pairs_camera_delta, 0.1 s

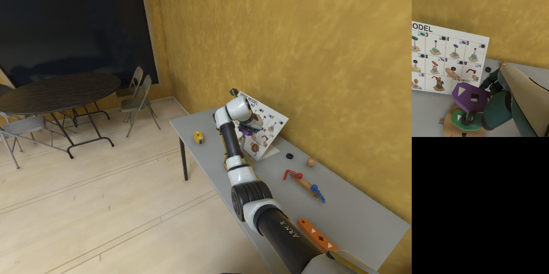R 198 -42 771, -10 47 88, 97 -15 19, 29, tips 15 15 124, 15 74 126, 6 45 62, -10 43 56, -22 42 51. Base. Camera 721, 0 -78 -63

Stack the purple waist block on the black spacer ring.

position x=-1 y=+14 z=+9 rotation rx=+0.9 ry=+0.3 rz=+0.3 grip=-15 thumb thumb_x=+2 thumb_y=+16 thumb_z=-2 index index_x=+2 index_y=-17 index_z=-3 middle middle_x=+0 middle_y=+0 middle_z=+0 ring ring_x=+0 ring_y=-1 ring_z=+1 little little_x=+0 little_y=+0 little_z=+0 | base forward=+0 left=+0 turn_left=+0.0
